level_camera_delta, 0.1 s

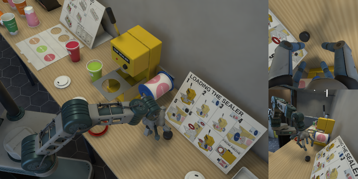R 119 1042 604, 19 94 27, -80 -1 61, 79, tips 0 -49 157, 49 0 157, 0 49 157, -49 0 158. Base. Camera 1150, 1 79 62, 100 -1 0

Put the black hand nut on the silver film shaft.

R529524494485491508501t500500500i500500500m500500500r500500500 B500500500
